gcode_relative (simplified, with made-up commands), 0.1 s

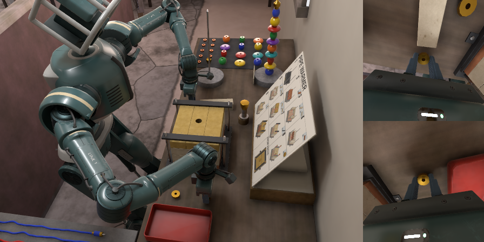R 454 -225 9, 0 0 -100, 0 -100 0, 27. L 327 248 21, 1 1 -100, 1 -100 -1, 27. Base. Camera 572 -861 955, -20 71 -68, 98 19 -9

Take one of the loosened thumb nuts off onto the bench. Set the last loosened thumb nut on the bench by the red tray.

T1 G91 G1 X-0.3 Y-0.3 Z-3.4 A0.0 B0.0 C0.0 S17.6
T2 G91 G1 X-0.3 Y-0.1 Z-5.1 A0.0 B0.0 C0.0 S17.8
